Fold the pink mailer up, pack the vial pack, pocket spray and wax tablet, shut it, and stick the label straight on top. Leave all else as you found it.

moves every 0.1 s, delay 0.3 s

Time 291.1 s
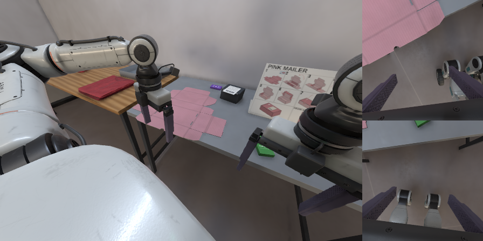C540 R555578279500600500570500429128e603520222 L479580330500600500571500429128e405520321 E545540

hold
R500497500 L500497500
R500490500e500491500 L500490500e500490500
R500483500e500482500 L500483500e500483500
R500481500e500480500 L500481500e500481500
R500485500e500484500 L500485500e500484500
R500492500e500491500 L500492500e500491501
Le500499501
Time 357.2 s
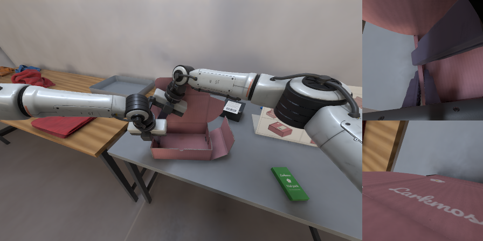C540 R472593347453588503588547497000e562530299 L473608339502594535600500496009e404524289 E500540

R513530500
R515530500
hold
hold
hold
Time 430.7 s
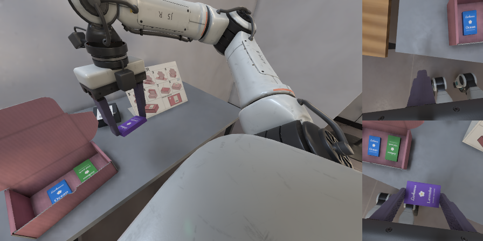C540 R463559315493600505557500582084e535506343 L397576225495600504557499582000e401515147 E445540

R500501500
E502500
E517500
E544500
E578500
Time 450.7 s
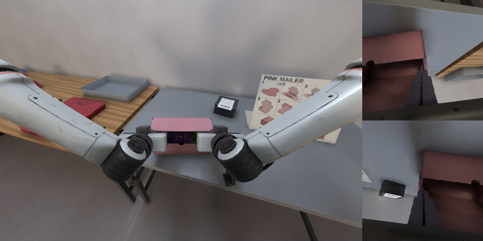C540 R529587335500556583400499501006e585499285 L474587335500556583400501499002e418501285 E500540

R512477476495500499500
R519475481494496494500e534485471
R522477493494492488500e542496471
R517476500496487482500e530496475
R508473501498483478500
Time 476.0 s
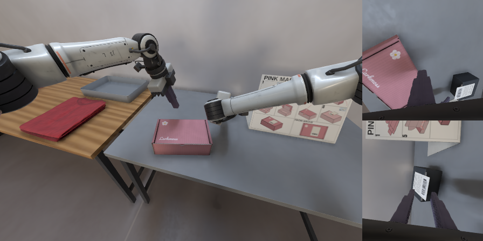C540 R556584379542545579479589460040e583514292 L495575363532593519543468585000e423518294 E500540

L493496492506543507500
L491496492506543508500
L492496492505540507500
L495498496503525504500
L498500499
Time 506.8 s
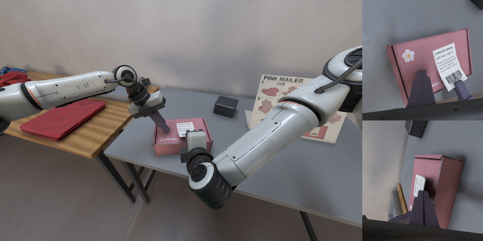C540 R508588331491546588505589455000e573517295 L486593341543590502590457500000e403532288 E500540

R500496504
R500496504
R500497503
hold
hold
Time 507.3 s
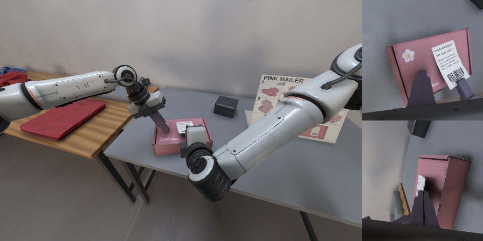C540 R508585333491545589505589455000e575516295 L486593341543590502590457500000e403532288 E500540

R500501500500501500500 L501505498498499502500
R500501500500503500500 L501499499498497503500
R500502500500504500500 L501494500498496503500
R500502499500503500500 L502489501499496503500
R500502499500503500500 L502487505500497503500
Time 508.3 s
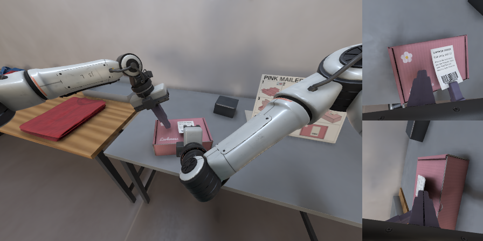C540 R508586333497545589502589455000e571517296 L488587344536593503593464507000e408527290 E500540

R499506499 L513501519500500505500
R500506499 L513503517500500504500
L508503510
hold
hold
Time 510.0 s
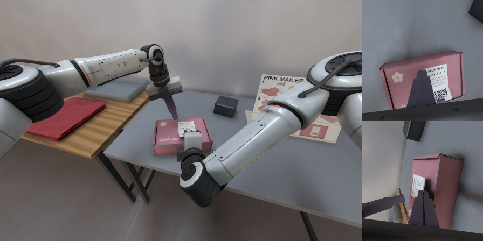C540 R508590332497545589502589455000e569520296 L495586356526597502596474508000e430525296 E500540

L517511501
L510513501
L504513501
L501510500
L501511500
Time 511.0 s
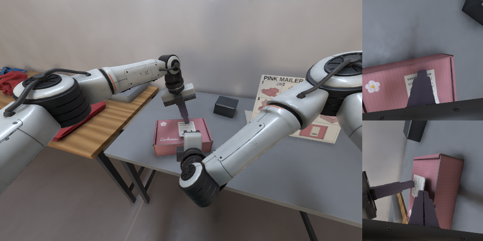C540 R508590333498545589502589455000e569520297 L508593357526597503596474508000e442529298 E500540

R501493491
R502491483499498499490
R503495480496492498500
R503500481493484496500e528481490
R503505483490479494500
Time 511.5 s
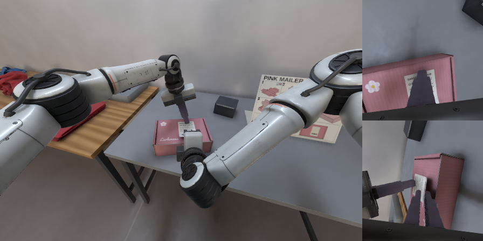C540 R508588331496546589502589455010e570519297 L508593357526597503596474508000e442529298 E500540

R501508485487476493500
R500513491486475493500
R500515496486474493500e546490473
R501517499486474492500e539499477
R500516500487476493500e528505484
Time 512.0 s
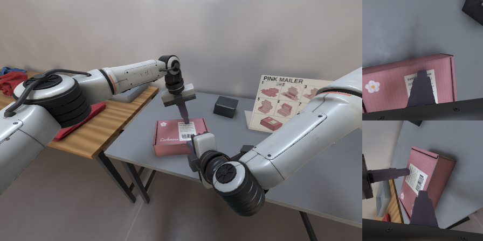C540 R509589320475559577525580446000e587510290 L508593357526597503596474508000e442529298 E500540

R499515505489481495500e514505493
R499513509492486496500e504503499
R500508507496492498500
hold
R500501501
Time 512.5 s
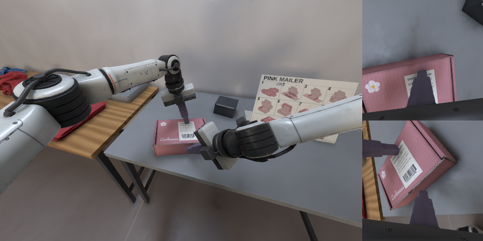C540 R509597320457578545558562447000e604509280 L508593357526597503596474508000e442529298 E500540

hold
hold
hold
R501502501
hold
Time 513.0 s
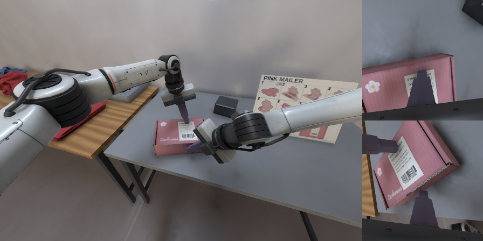C540 R509599321456580539563559450000e604510281 L508593357526597503596474508000e442529298 E500540

hold
R500501502
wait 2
L501501500
L502494497
L502493488500500500500
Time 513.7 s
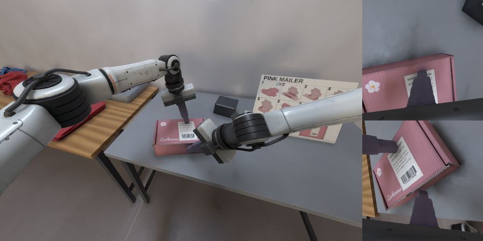C540 R509599322456581539563559450000e604510281 L508593357526597503596474508000e442529298 E500540

L501498480
L501508485
L501515495
L500511500
L500509500
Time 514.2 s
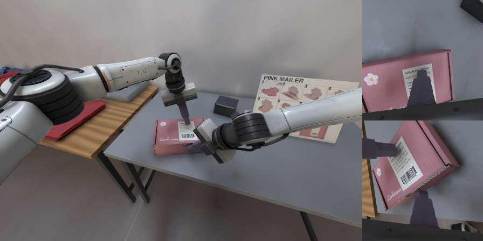C540 R509599321456581539563559450000e604510280 L509591351525597503596474508000e438527297 E500540

L500501499
L500494497
L501493488
L501498481
L501508486
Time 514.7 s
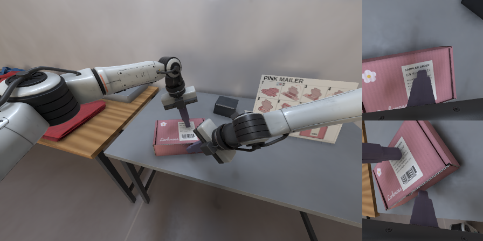C540 R509599321456581539563559450000e604510280 L509592350526597502596474508000e436527297 E500540

L500515496
L500511499
L500508499
L500500499
L500493497e501492499
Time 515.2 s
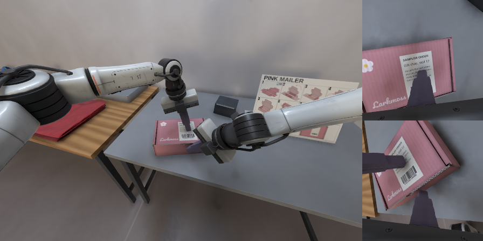C540 R509599321456581539563559450000e604510280 L510593344526597503596474508000e432527297 E500540

L501493488
L502498480
L501509486
L500515496
L500511500
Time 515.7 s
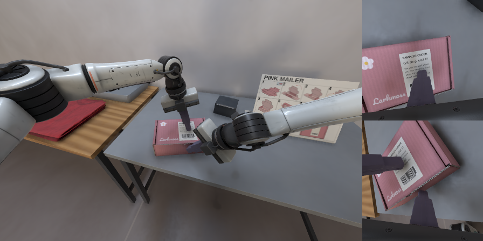C540 R509599321456581539563559450000e604510280 L510591342526597502596474508000e431524296 E500540

L500508500
L500500499
L500493497
L501492488
L502498481
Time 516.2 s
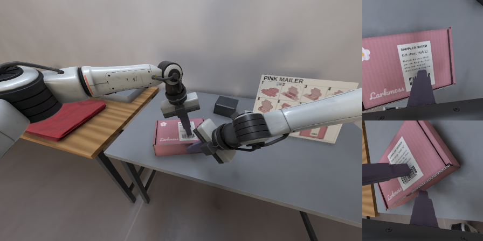C540 R509599321456581539563559450000e604510281 L510593339526597503596474508000e429525297 E500540

L502509486
L500515495
L500511499
L499509500
hold
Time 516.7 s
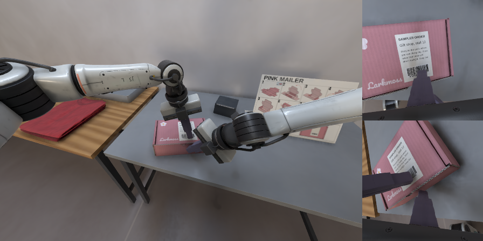C540 R509599321456581539563559450000e604510280 L511593332526597503596474508000e427524296 E500540

hold
L499499501
L499490505
L498489524
L497494543
L496500551
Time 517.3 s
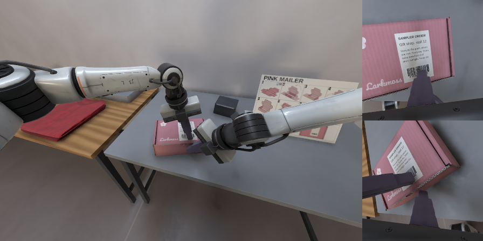C540 R509599321456581539563559450000e604510280 L510593332526597502596474508000e427524296 E500540

L496501548
L497508531
L499516512501499500500
L501514499
L501510492
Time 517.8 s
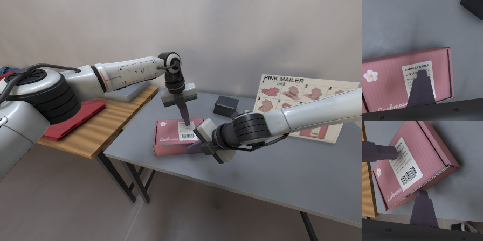C540 R509599321456581539563559450000e604510280 L509590353526597501596474508000e439527297 E500540

L501510486
L502511483
L502511485
hold
hold
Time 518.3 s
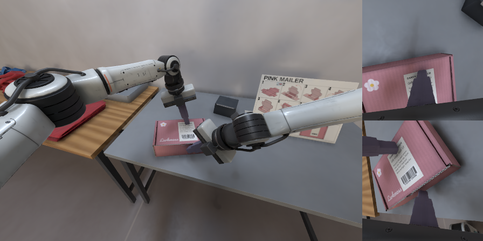C540 R509599321455581539563559450000e604510280 L508593354526596505596473509000e438528298 E500540

hold
L503511481496501498500e489502499
L504510471496501494500e476501498
L504511465495501493500e472506497
L504511466495501493500
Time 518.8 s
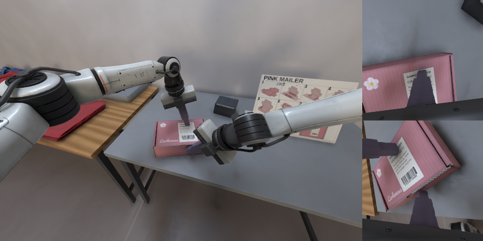C540 R509599320455581538563559450000e604510280 L508593352528596506596472509000e434527297 E500540

L504511465495501493500
L505510464495502493500
L504510464495502493500
L504508468494501494500
L503500480495501496500
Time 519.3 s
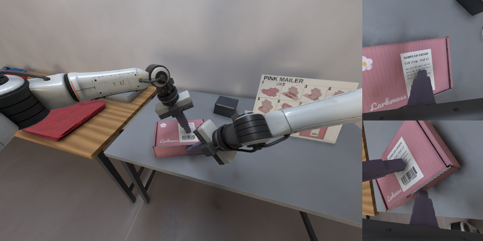C540 R509599320455581538563559449000e604510280 L510593338541591506590458508000e418529294 E500540

L502491496
L505489522498501497500
L509494540500500493500
L511500548502500491500
L510502548503500492500
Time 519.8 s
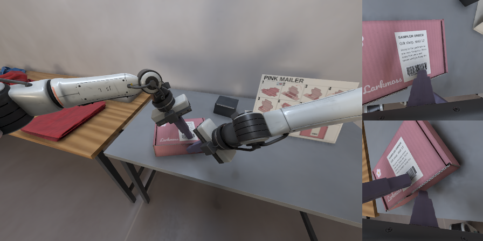C540 R509599321456581539563559450000e604510280 L511590335549587503587451509000e415531293 E500540

L507509533503500495500
L503514514
L501510493501499499500
L501509478499499500500e483497496
L502509469e484497496
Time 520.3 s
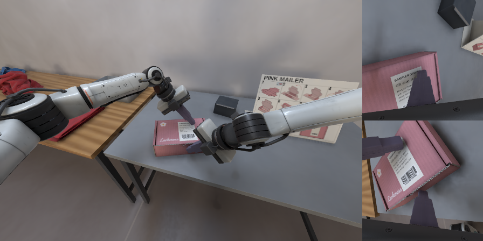C540 R509599321456581539563559450000e604510280 L516592354559581505581441507000e425539296 E500540

L503510463e485499496
L503510463496501501500e486499496
L504509462
L504509462
L503507465495502502500
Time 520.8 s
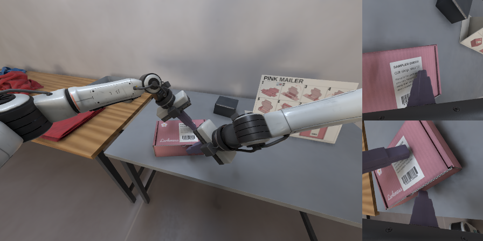C540 R509599320455581538563559450000e604510280 L516592344559580507580440508000e417537294 E500540

L500499481
L496492501496501504500
L484490525499501508500
L473495539500501512500
L468500545500500514500
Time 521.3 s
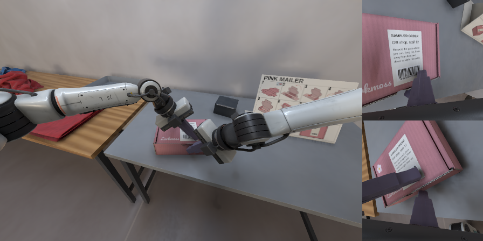C540 R509599321456581539563559449000e604510280 L517592332558581504581442509000e412535292 E500540

L470503542501500514500
L481509528501500510500
L492516511
L498513492
L500508478
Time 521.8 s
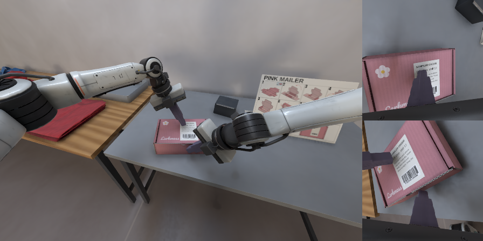C540 R509599321456581539563559450000e604510280 L503590352539592503592461508000e423530296 E500540

L502509468e482496495
L504509464e486495496
L504509463
L504509463
L504508463
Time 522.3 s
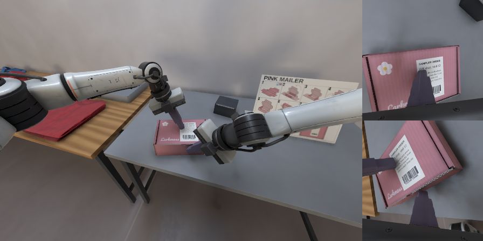C540 R509599321456581539563559450000e604510280 L502593346538592506592462508000e419529295 E500540

L504506466
L503498479
L501489495
L501488503
L500495501
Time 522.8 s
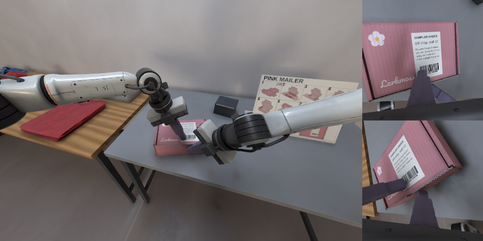C540 R509599321456581539563559450000e604510280 L504593330537593505592462508000e412527292 E500540

hold
hold
R510489487499498497540e514498489 L488485502500501501540
R523479476498495493540e522490477 L475471502500503503540
R536478481497490488540e522482471 L465475494501503505540
R544482491496485485540e522492473 L458489487501502507540
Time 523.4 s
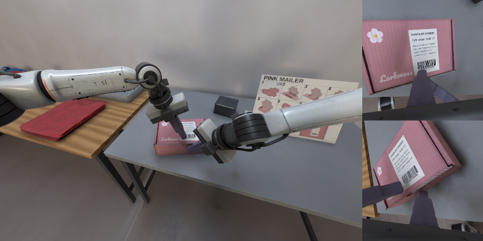C540 R509599321456581539563559450000e604510280 L504590330537593503592462508000e413526292 E500540

R548482495495482483540e522501477 L452496484501501509540
R551481494494480481528 L450495482501501510540
R553480494493480481500 L449495481501501510522
R554480494493480481500 L448496482501501510500e475491477
R555479495494480481500 L448495482501501511500
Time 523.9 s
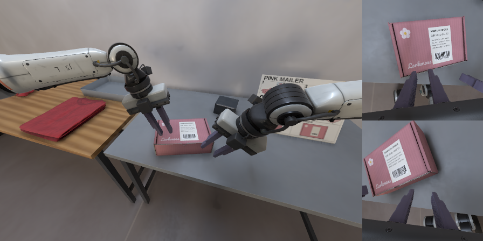C540 R529588314468591526584540463050e617506267 L484580326528596504596472504038e401519285 E500540

R553479495494481481500e501491491 L449494481501502511500
R536486497496487486500e499491495 L449495481500502510500
R515494499 L449495482500501510500
L466497488500500507500
L487499496500500504500
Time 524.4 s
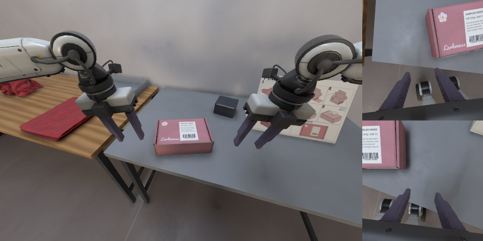C540 R558577311495599509600506496060e621504259 L456577316510599506600490501060e386516271 E500540

hold
hold
L500501500500500500500
hold
L500500500
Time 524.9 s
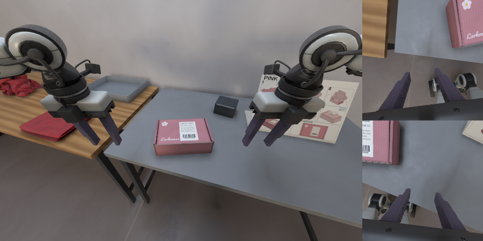C540 R561576310500600507600500500060e620503259 L442575310500600507600500500060e380516264 E500540

hold
hold
hold
hold
hold
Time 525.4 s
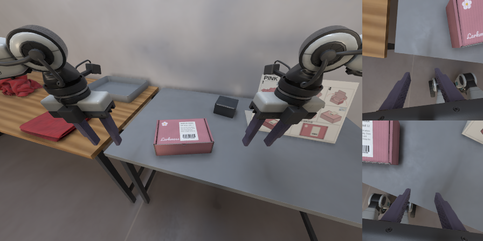C540 R562576310500600507600500500060e620503259 L442575310500600507600500500060e380517264 E500540

hold
hold
hold
hold
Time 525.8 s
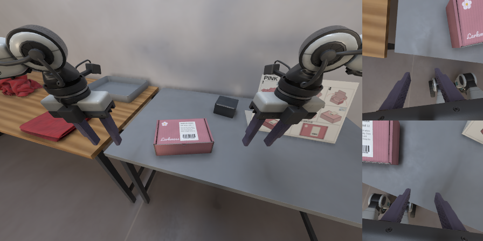C540 R562576310500600507600500500060e620503259 L442575311500600507600500500060e380517264 E500540

hold
hold
hold
hold
hold
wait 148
done
